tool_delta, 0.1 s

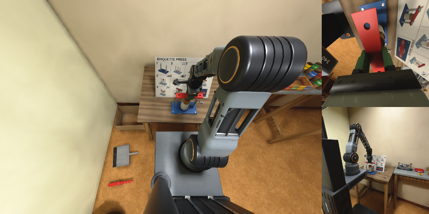R 179 585 397, 0 100 -1, 2 1 100, 33. Base. Head 0 62. Camera 1593, 0 88 47, 100 0 0

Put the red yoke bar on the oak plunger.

R502506507500500500492 B500500500 E500499
